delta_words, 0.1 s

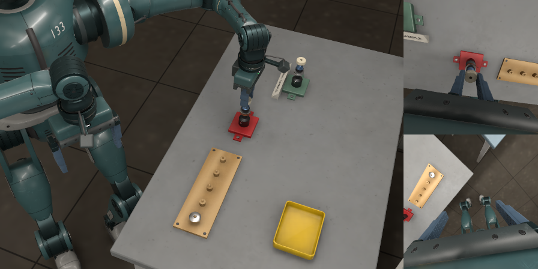R -225 771 614, 0 100 0, -84 0 -54, 110. L 129 931 936, -1 100 0, -43 0 -90, 26. Base. Camera 1046, 0 76 65, 100 0 0

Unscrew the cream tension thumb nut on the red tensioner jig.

R left 1 L left 1 up 3 away 1 ccw 27 close 26 B500500500
